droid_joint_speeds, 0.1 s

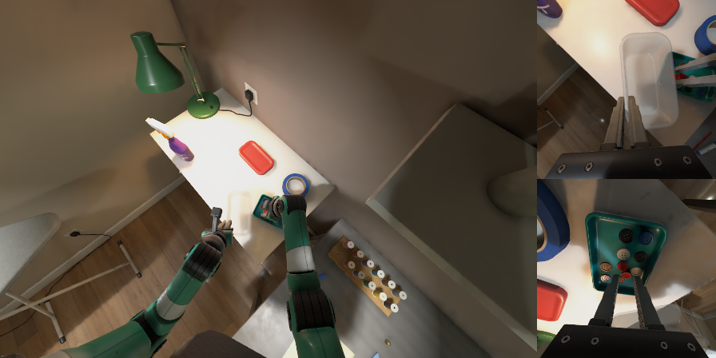R joints -29 33 57 -162 81 115, 375 89 27, -1 34 -94, -100 -5 -1, 26. L joints -18 -13 134 162 102 36, 269 189 95, 39 19 -90, 41 -91 -1, 6. Torso joints 556. Base. Camera 251 22 737, 33 14 -93, 40 -92 0

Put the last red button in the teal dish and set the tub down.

[0.00, -0.02, 0.63, -0.01, 0.58, 0.19, 0.67, 0.36, 0.41, -0.37, -0.05, 0.08, 0.32, 1.00, 0.000, 0.000, 0.000, 0.00]
